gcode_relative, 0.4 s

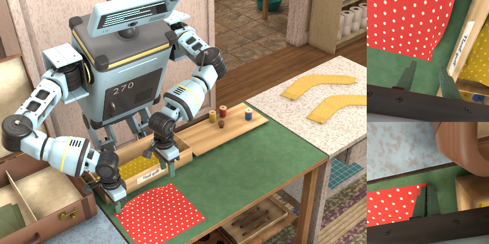R 469 -310 813, 2 0 -100, -100 -1 -2, 2. L 477 -94 883, 1 2 -100, -100 0 -1, 44. Base. Camera 1588 -725 2047, -68 43 -60, 57 82 -5

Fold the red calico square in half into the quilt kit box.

T1 G91 G1 X0.0 Y0.0 Z0.0 A0.0 B0.0 C0.0 S0.7
T2 G91 G1 X-0.2 Y0.2 Z2.3
